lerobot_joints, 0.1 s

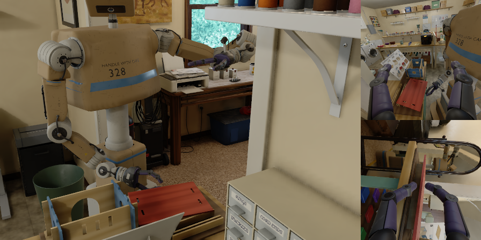R joints -10 5 -58 56 41 31 22, 313 -61 40, 91 40 -12, 11 5 99, 17, tips 0 -17 146, 0 17 147. L joints 62 40 -29 86 -83 47 130, 376 135 502, -22 -97 -13, -97 23 -5, 126, tips 0 75 146, 0 -74 147. Torso joints 662. Base. Camera 1179 -939 777, -61 71 -35, 76 65 0
{"right_j1.pos": -9.6, "right_j2.pos": 4.6, "right_j3.pos": -57.6, "right_j4.pos": 56.3, "right_j5.pos": 41.0, "right_j6.pos": 30.8, "right_j7.pos": 21.9, "right_grip.pos": 13, "right_thumb_x.pos": 0.0, "right_thumb_y.pos": -16.7, "right_thumb_z.pos": 146.0, "right_index_x.pos": 0.0, "right_index_y.pos": 16.6, "right_index_z.pos": 146.8, "left_j1.pos": 62.2, "left_j2.pos": 39.8, "left_j3.pos": -28.9, "left_j4.pos": 86.0, "left_j5.pos": -83.4, "left_j6.pos": 46.8, "left_j7.pos": 130.2, "left_grip.pos": 100, "left_thumb_x.pos": 0.0, "left_thumb_y.pos": 74.6, "left_thumb_z.pos": 146.0, "left_index_x.pos": 0.0, "left_index_y.pos": -74.1, "left_index_z.pos": 146.5, "t1.pos": 661.8, "forward.pos": 0.0, "left.pos": 0.0, "turn_left.pos": 0.0}

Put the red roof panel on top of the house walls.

{"right_j1.pos": -8.8, "right_j2.pos": 5.2, "right_j3.pos": -57.3, "right_j4.pos": 56.4, "right_j5.pos": 40.4, "right_j6.pos": 30.4, "right_j7.pos": 22.3, "right_grip.pos": 14, "right_thumb_x.pos": 0.0, "right_thumb_y.pos": -16.7, "right_thumb_z.pos": 146.1, "right_index_x.pos": 0.0, "right_index_y.pos": 16.9, "right_index_z.pos": 146.9, "left_j1.pos": 62.3, "left_j2.pos": 39.8, "left_j3.pos": -29.0, "left_j4.pos": 85.9, "left_j5.pos": -83.4, "left_j6.pos": 46.8, "left_j7.pos": 130.1, "left_grip.pos": 100, "left_thumb_x.pos": 0.0, "left_thumb_y.pos": 74.6, "left_thumb_z.pos": 146.0, "left_index_x.pos": 0.0, "left_index_y.pos": -74.1, "left_index_z.pos": 146.5, "t1.pos": 661.8, "forward.pos": 0.0, "left.pos": 0.0, "turn_left.pos": 0.0}
